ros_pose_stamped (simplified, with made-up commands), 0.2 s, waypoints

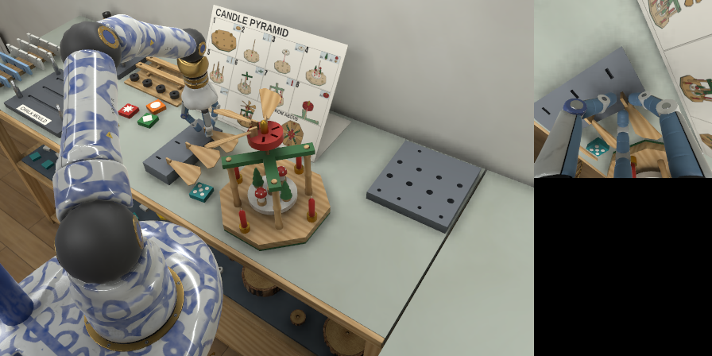R 556 323 60, 1 4 -100, 47 -88 -3, 22, tips 0 -19 147, 16 9 147, -17 10 147. Base. Camera -89 -444 879, 52 46 -72, 60 -80 -8
pose: {position: {x: 0.5564, y: 0.3229, z: 0.0604}, orientation: {x: -0.970, y: -0.242, z: -0.009, w: 0.019}}
gripper: {position: 0.0219}
thumb: {thumb_x: 0.0000, thumb_y: -0.0192, thumb_z: 0.1468}
index: {index_x: 0.0156, index_y: 0.0089, index_z: 0.1468}
middle: {middle_x: -0.0170, middle_y: 0.0098, middle_z: 0.1469}
base: {forward: 0.0000, left: 0.0000, turn_left: 0.000}

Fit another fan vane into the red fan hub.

pose: {position: {x: 0.5554, y: 0.3230, z: 0.0567}, orientation: {x: -0.970, y: -0.242, z: -0.009, w: 0.019}}
gripper: {position: 0.0113}
thumb: {thumb_x: 0.0000, thumb_y: -0.0136, thumb_z: 0.1469}
index: {index_x: 0.0105, index_y: 0.0059, index_z: 0.1468}
middle: {middle_x: -0.0120, middle_y: 0.0067, middle_z: 0.1469}
base: {forward: 0.0002, left: 0.0000, turn_left: 0.000}
